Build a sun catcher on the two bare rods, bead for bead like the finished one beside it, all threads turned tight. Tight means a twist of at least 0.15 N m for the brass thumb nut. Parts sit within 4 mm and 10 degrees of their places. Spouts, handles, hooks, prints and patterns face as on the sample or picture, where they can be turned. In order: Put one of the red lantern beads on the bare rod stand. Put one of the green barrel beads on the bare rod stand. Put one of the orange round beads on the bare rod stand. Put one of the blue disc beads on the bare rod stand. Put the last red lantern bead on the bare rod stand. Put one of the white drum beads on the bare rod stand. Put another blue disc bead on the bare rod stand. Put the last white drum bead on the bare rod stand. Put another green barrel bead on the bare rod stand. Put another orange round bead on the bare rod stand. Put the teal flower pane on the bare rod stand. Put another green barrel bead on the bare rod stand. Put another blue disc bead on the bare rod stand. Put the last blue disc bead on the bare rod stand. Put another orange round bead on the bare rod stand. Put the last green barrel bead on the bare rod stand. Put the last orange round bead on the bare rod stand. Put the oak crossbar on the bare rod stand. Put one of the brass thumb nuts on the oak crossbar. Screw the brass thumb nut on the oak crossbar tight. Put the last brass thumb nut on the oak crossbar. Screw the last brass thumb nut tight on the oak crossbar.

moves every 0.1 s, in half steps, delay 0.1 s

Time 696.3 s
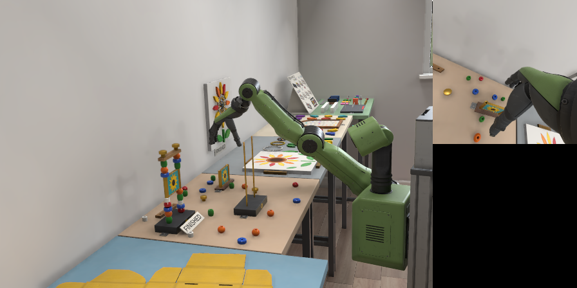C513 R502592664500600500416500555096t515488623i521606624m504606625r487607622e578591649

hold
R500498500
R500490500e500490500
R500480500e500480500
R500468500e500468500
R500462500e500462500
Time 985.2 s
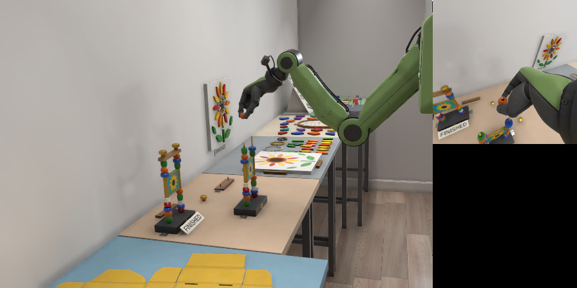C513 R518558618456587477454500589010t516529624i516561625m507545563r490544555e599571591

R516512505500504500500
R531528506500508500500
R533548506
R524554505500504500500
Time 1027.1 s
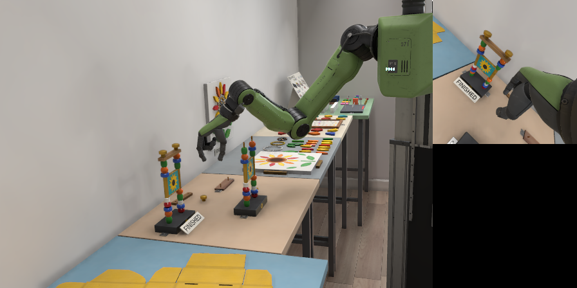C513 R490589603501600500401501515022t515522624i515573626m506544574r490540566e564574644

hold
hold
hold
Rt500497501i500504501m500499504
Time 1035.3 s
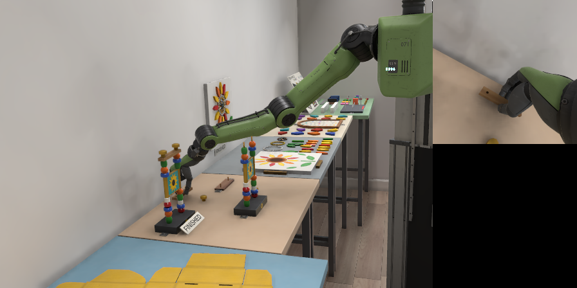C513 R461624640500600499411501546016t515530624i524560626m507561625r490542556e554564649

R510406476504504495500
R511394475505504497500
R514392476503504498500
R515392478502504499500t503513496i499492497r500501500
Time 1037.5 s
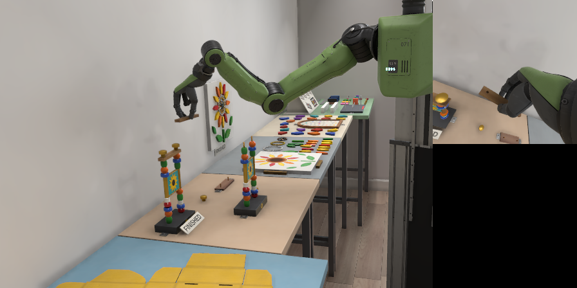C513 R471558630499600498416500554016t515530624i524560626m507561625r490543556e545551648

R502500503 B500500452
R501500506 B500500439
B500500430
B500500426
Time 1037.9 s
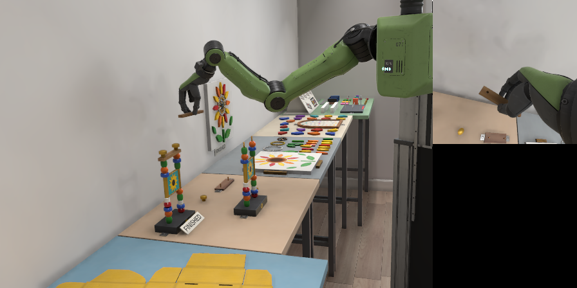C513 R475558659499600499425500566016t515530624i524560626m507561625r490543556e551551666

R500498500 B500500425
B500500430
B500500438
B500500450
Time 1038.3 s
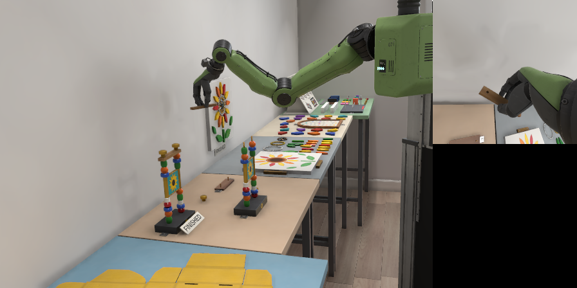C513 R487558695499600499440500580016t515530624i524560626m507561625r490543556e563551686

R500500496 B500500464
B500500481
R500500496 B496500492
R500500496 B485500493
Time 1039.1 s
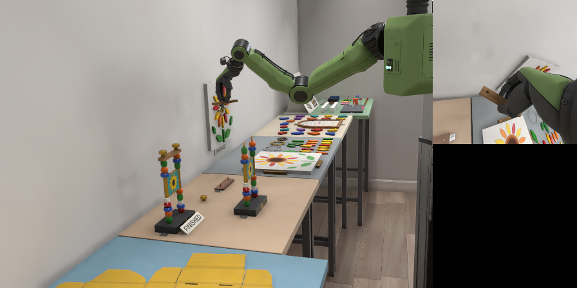C513 R514558719499600499450500587016t515530624i524560626m507561625r490543556e589551702

B438502469
B440502471
B448501473
B459501480
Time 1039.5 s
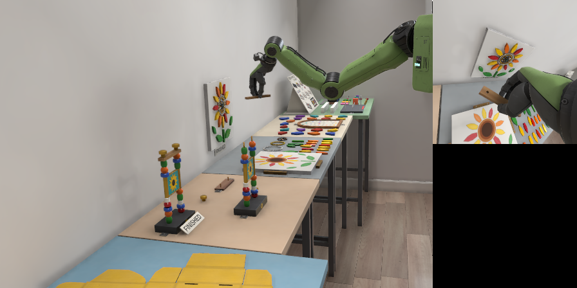C513 R551557737498600499458500591016t515530624i524560626m507561625r490543556e620551712

B473500486
B488500494
R491504496
hold
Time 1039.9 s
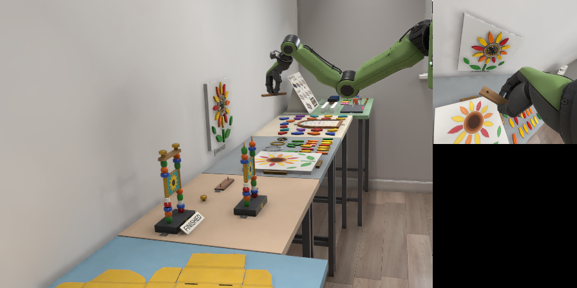C513 R557558740498600499460500592016t515530624i524560626m507561625r490543556e629551714

hold
hold
hold
hold
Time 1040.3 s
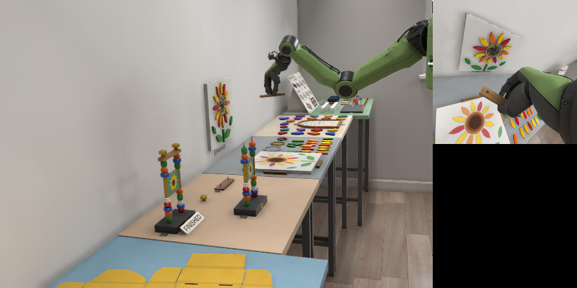C513 R557558740498600499460500592016t515530624i524560626m507561625r490543556e629551714

hold
hold
B500500506
B500500516
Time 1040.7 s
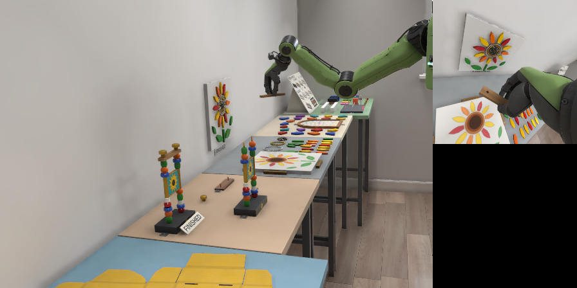C513 R557558740498600499460500592016t515530624i524560626m507561625r490543556e629551714

B500500530
R497500495 B500500542
B500500553
B500500562
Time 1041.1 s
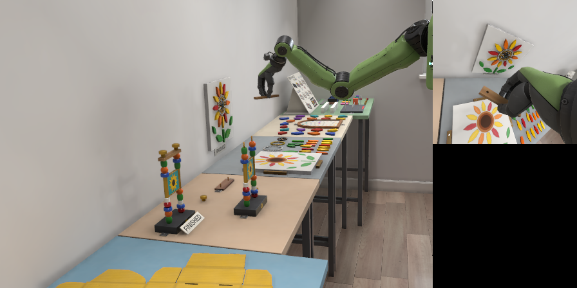C513 R545558722498600498450501587016t515530624i524560626m507561625r490543556e619551705

B500500569
R499498498 B500500575
B500500579
R498500497500500500500 B500500582
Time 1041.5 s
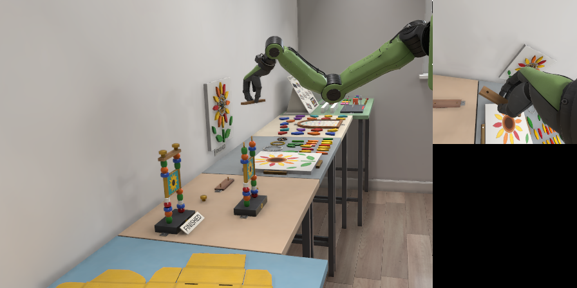C513 R528558687499600498433501574016t515530624i524560626m507561625r490543556e605551685

R501500497 B500500582
B500500581
B500500578
Rt503513497i498491497 B500500573
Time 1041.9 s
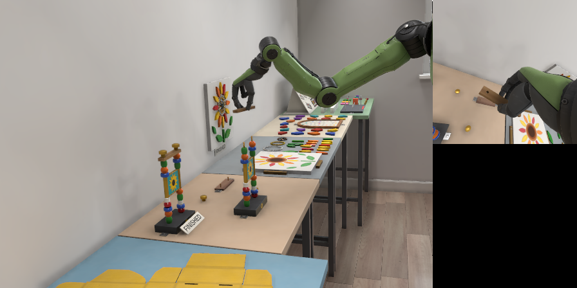C513 R519558644499600498418501557016t515530624i524560626m507561625r490543556e594551661

B500500566
B500500557
R501500502 B500500547
B500500535
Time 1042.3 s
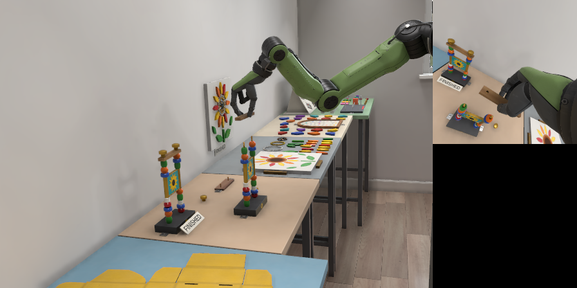C513 R519558610500600498409501541016t516530624i524560626m507561625r490543556e589551641

R499498503 B500500523
B500500511
R499498503
hold
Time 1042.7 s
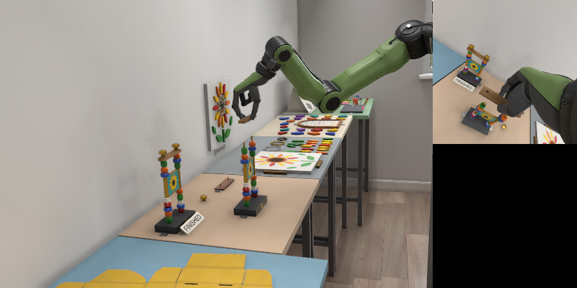C513 R519558605500600498408500538016t516530624i524560626m507561625r490543556e589551636

hold
hold
hold
R502514512503500505500
R502532524508500509500
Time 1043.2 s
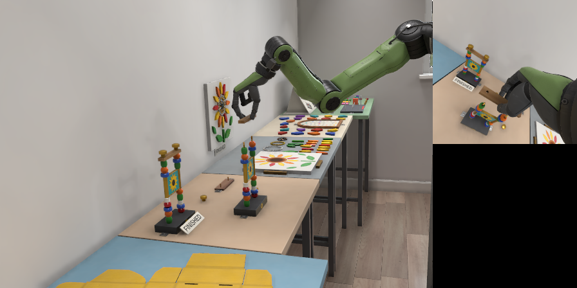C513 R519558605499600498408500538016t516530624i524560626m507561625r490543556e589552638

R502550524507500508500
R502556515505500504500
R501548506
R501534502501500502500t501513496
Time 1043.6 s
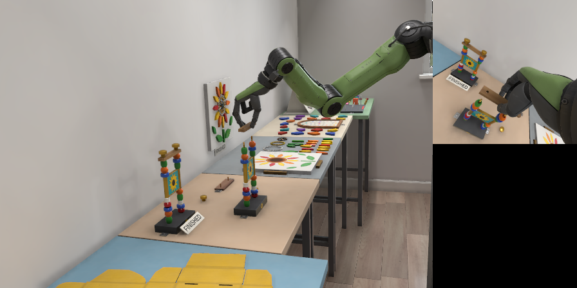C513 R519568610495600502408494538016t516530624i524560626m507561625r490543556e593557644

R502516499
R502506499
hold
hold
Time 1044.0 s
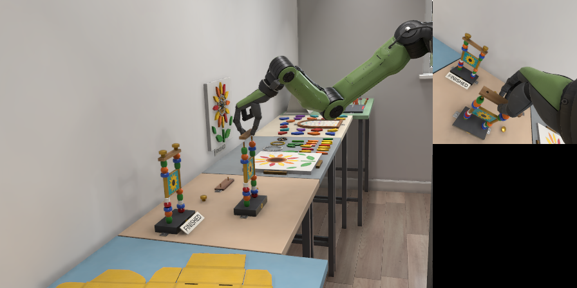C513 R519571610494600502408494538016t515530624i524560625m507561625r490543556e593558644

hold
R499500498501500497500
hold
R499500498500500496500
R499502498502500495500
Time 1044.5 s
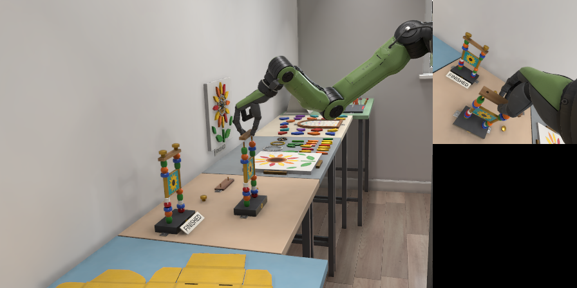C513 R519571609496600502408495538016t515530624i524560625m507561625r490543556e593558643

hold
R500502500503500496500
R500502500502500495500
R499504498
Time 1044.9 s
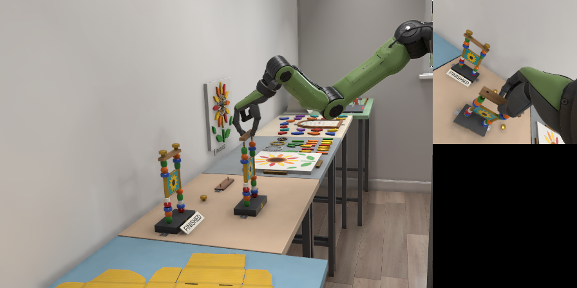C513 R519572609500600503407498538016t515530624i524560625m507561625r490543556e592557642

R499508498
R499512498
R500514500
R500514500
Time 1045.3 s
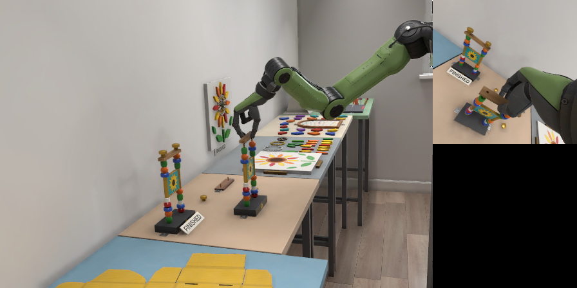C513 R519574609500600503407499538016t515530624i524560625m507561625r490543556e593558642

R500514500
R500514500
R502514499
R502514499
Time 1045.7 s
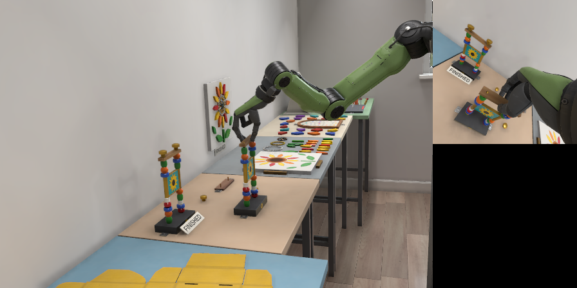C513 R519577609500600503407499538016t515530624i524560625m507561625r490543556e594559642

hold
hold
hold
Rt501507499i499496499m500498499
R500496500t501500500i500499500m500499500
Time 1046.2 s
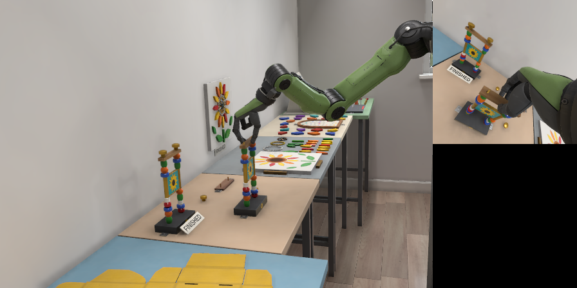C513 R519578609500600503407499538016t515530624i524560625m507561625r490543556e594559642

Rt500499500i500502500m500501500
R500496500t500498500i500503500m500503500
R500486500t500497500i500504500m500504500
R502470499t500493500i500509500m500509500r500499502
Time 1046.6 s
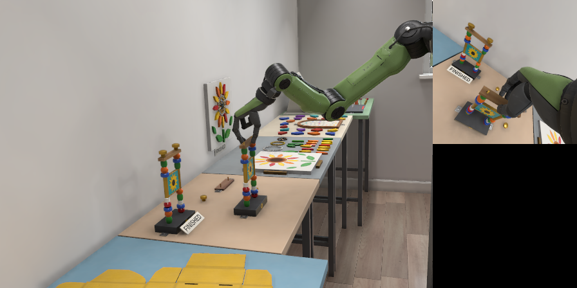C513 R519577609500600503407499538022t515527625i524563626m507564625r490543556e594559642

R503450498t500495500i500509500m500508500r500498506
R513444495500498500500r500497507
R542466485502492499500r500498506
R574504477503488498500r500500504
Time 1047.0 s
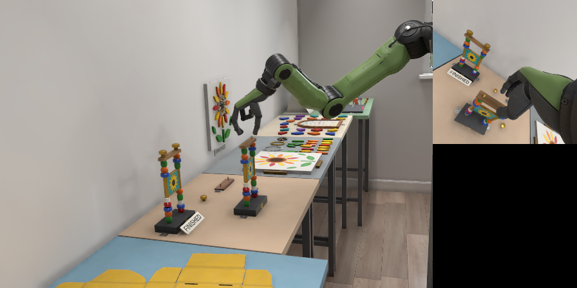C513 R522568608500600504407499536035t515522625i524572626m507571625r490540563e592557641

R586544474504486495500r500500503
R581568477502488495500
R569586480500486496500r500500501
R561594482499484498500
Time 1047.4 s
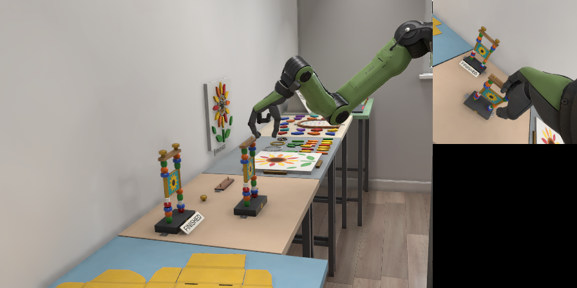C513 R537577604501600506404500528035t515522625i524572626m507572625r490540566e601568645

R558596485497482499500
R557594486494482501500
R550584488494482501500
R544572489493484499500
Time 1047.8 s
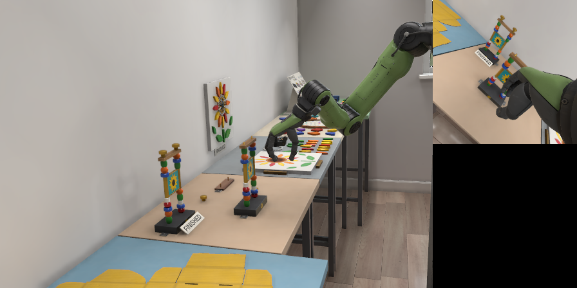C513 R549596601500600504401500516035t515522625i524572626m507572625r490540566e614578653

R532552491496488500500
R521536493496492500500
R511518496
hold
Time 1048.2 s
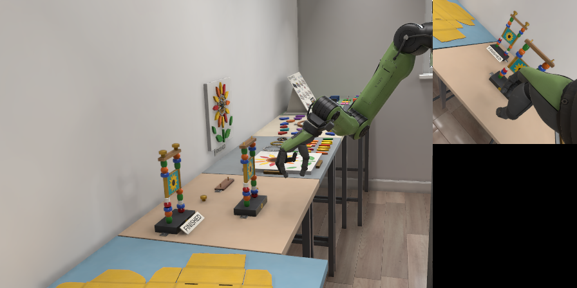C513 R555606600500600500400500508035t515522625i524572626m507572625r490540566e620581656

hold
hold
R499496498
R500484500e499482498
R500466500e500466500
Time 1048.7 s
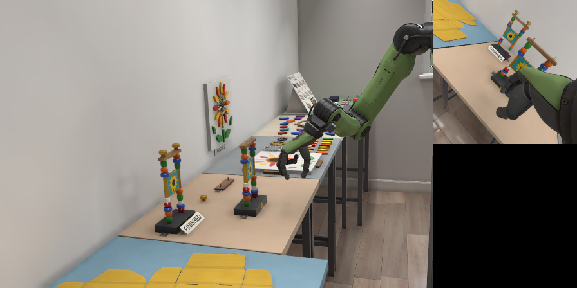C513 R555605600500600500400500508035t515522625i524572626m507572625r490540566e620580656

R500450500e497454499
R500446500e497454499
R500448500e497454499
R500454500e500454500
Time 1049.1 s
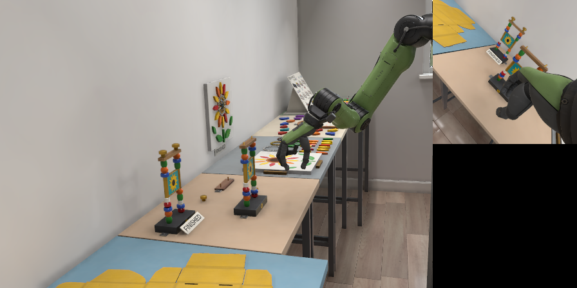C513 R555596600500600500400500508035t515522625i524572626m507572625r490540566e619570656

R500460500e501456502
R500472500e504462503
hold
hold
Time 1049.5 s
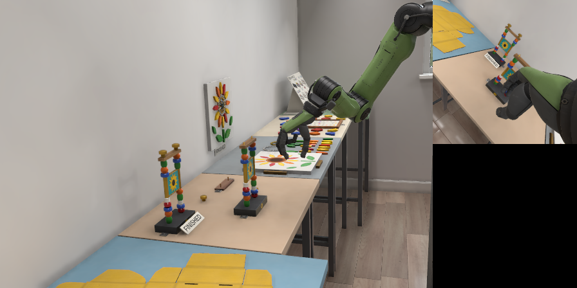C513 R555589600500600500400500508035t515522625i524572626m507572625r490540566e620563656

R500502500
hold
hold
B500500499
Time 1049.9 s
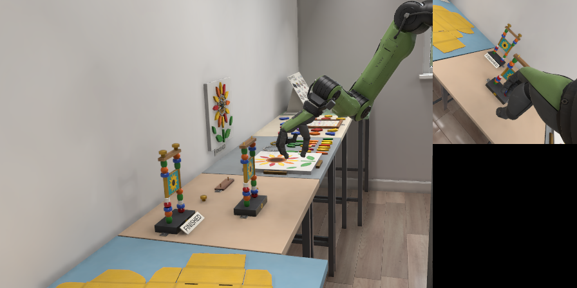C513 R555589600500600500400500508035t515522625i524572626m507572625r490540566e620563656

B500500492
B500500481
R501500502 B500500467
B500500456
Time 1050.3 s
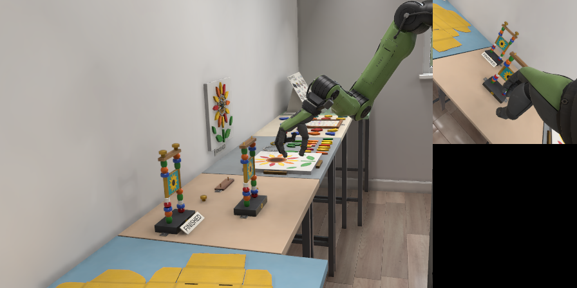C513 R554589607500600500401500513035t515522625i524572626m507572625r490540566e621563660

B500500445
R501500502 B500500437
B500500429
B500500424
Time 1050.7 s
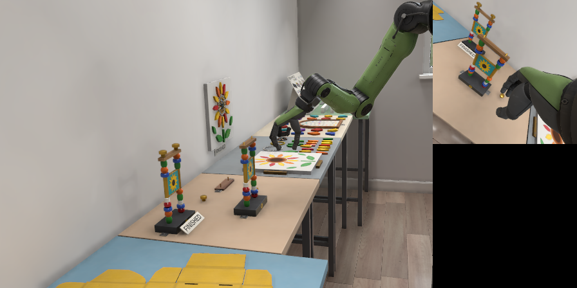C513 R553589634500600500405500530035t515522625i524572626m507572625r490540566e629563675

R501500502500502500500 B500500420
B500500418
B500500416
R500498500 B500500418
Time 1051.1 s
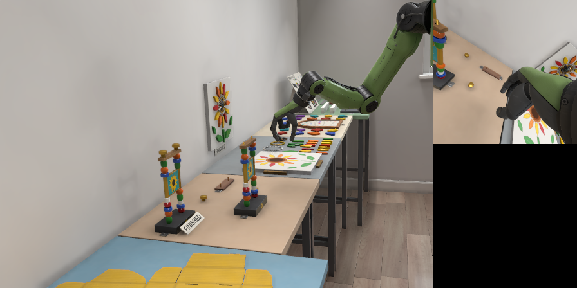C513 R560589673500600500416500554035t515522625i524572626m507572625r490540566e642563691

B500500421
B500500426
B500500432
B500500440
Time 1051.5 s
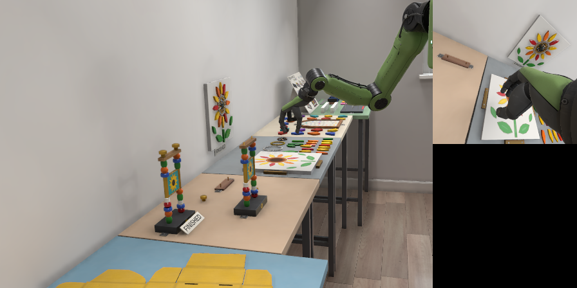C513 R572589699500600500428500569035t515522625i524572626m507572625r490540566e658563703

R499500498 B500500450
B500500461
B500500473
R499498498 B500500485
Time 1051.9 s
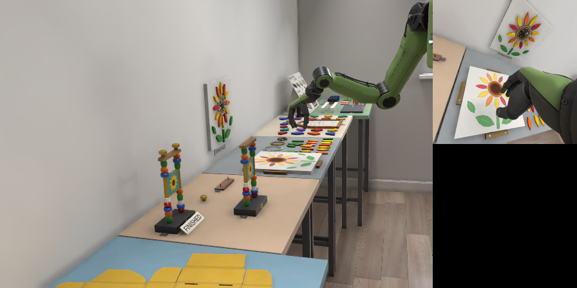C513 R582589715500600500437500577035t515522625i524572626m507572625r490540566e667563708

R498498497500498500500 B503500494
B513500500
B528500501
B543500501
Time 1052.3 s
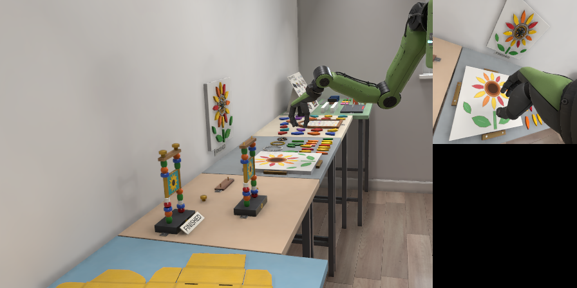C513 R578588715500600500436500577035t515522625i524572626m507572625r490540566e663563708

R489506501 B554500501
B560500501
B561500501
B557500500
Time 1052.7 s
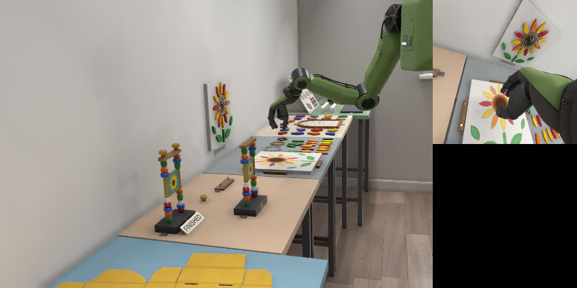C513 R550589714500600500436500577035t515522625i524572626m507572625r490540566e639563707

B548500500
B536500500
B520500500
hold
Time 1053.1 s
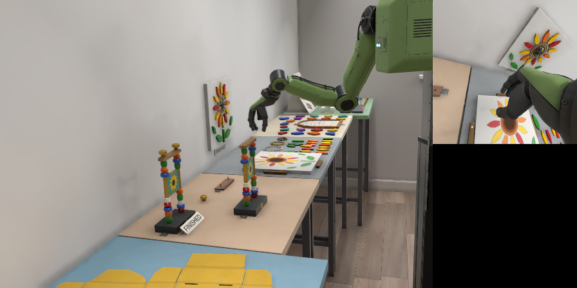C513 R537590714501600500436501577035t515522625i524572626m507572625r490540566e623563707

hold
hold
hold
hold
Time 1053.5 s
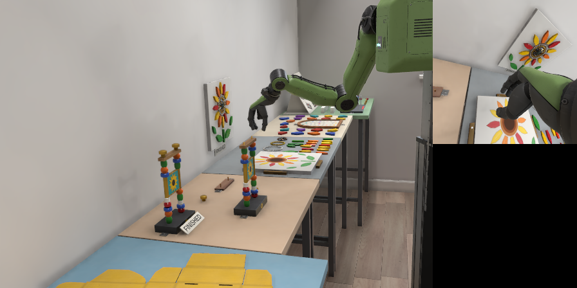C513 R538589714500600500436500577035t515522625i524572626m507572625r490540566e624563707

B500500501
B500500508
B500500522
B500500539
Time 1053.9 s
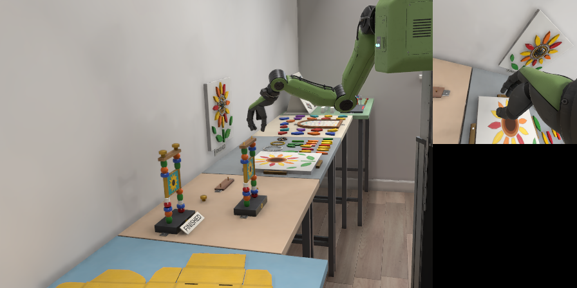C513 R536589711500600500434500576035t515522625i524572626m507572625r490540566e622563706

R496500497 B500500553
R495500496 B500500564
B500500572
B500500576
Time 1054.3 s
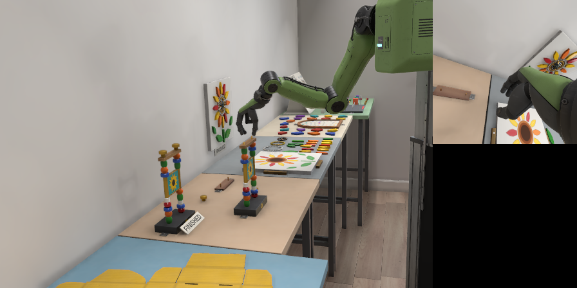C513 R521589684500600500421501561035t515522625i524572626m507572625r490540566e608563697

B500500575
B500500571
B500500563
B500500552
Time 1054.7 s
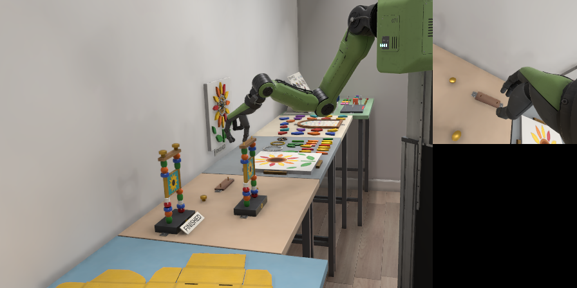C513 R512589655501600500410500544035t515522625i524572626m507572625r490540566e594563685

B500500537
R501500502 B500500522
hold
R502500503
